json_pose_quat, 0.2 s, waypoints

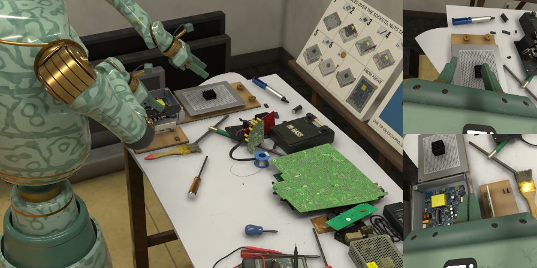R 412 112 76, 69 -4 -72, -5 -100 1, 2. L 616 226 103, 71 -23 -66, -31 -95 0, 51. Base. Camera -200 -1526 1159, 35 75 -56, 91 -42 0
{"right": {"position": [0.412, 0.112, 0.076], "rotation": [0.014, 0.928, -0.022, 0.373], "gripper": 0.002}, "left": {"position": [0.616, 0.226, 0.103], "rotation": [0.065, 0.901, -0.140, 0.405], "gripper": 0.051}, "base": [0.000, 0.000, 0.000]}

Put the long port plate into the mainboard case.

{"right": {"position": [0.412, 0.112, 0.065], "rotation": [0.014, 0.928, -0.021, 0.373], "gripper": 0.000}}
